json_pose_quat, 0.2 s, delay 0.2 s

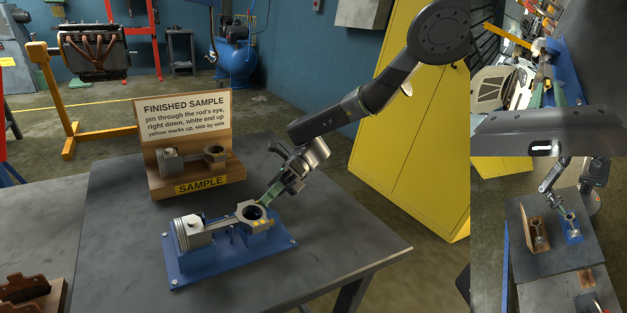R 621 -178 54, 58 77 -26, 29 -49 -82, 20. Base. Camera 628 290 465, 11 -85 -52, -99 -13 1
{"arm": {"position": [0.621, -0.178, 0.054], "rotation": [0.505, -0.792, 0.036, -0.342], "gripper": 0.020}, "base": [0.000, 0.000, 0.000]}

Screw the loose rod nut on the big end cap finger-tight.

{"arm": {"position": [0.620, -0.178, 0.054], "rotation": [0.165, -0.827, -0.208, -0.496]}}
